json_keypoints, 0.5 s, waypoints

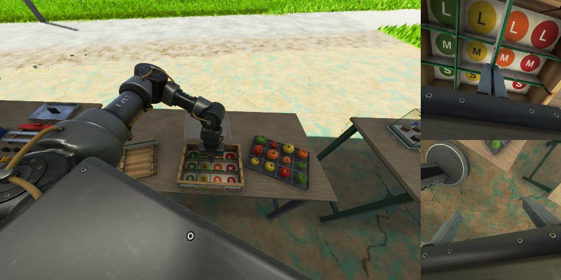R 461 -370 549, 0 0 -100, 91 -42 0, 110. L 442 188 95, 0 0 -100, 40 -92 0, 2. Base. Head 26 52. Camera 117 33 720, 55 27 -79, 44 -90 0
{"right": {"points": [460.5, -369.6, 669.2, 401.5, -342.7, 549.2, 519.7, -396.8, 549.3]}, "left": {"points": [442.1, 187.7, 215.0, 446.6, 177.4, 95.0, 437.6, 198.0, 95.0]}, "base": [0.0, 0.0, 0.000], "head": [0.457, 0.908]}

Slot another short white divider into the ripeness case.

{"right": {"points": [460.7, -369.8, 669.1, 401.6, -342.8, 549.0, 519.8, -397.0, 549.1]}, "left": {"points": [442.0, 188.0, 170.0, 446.3, 178.7, 50.0, 438.1, 197.4, 50.0]}}
